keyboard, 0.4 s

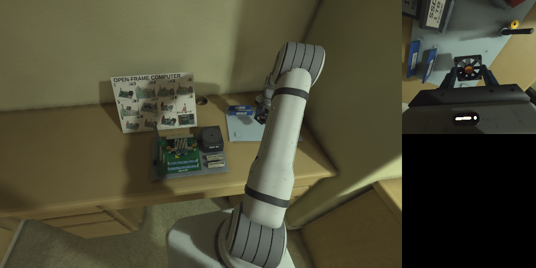R 324 679 674, 1 100 0, 54 -1 -84, 58. Camera 778, 0 77 64, 100 0 0

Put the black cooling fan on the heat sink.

> a89 r21 s33 q13 x10
